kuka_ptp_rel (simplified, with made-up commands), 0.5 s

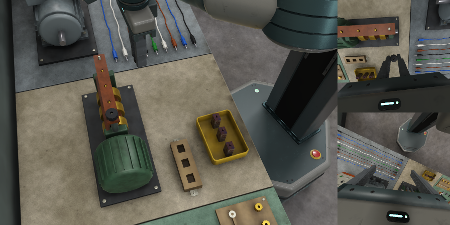R joints 125 64 -80 138 -48 104 -99, 322 -301 399, 0 0 -100, 0 100 0, 128. L joints 102 -1 -109 84 -75 73 70, 579 -116 153, 0 0 -100, -18 -98 0, 25. Torso joints 729. Camera 809 380 763, -29 -45 -85, -85 52 2

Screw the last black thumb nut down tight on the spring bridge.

L: PTP_REL {A1 4.88, A2 -3.25, A3 -1.86, A4 -11.23, A5 8.46, A6 2.55, A7 43.55}
L: GRIP(0.0)
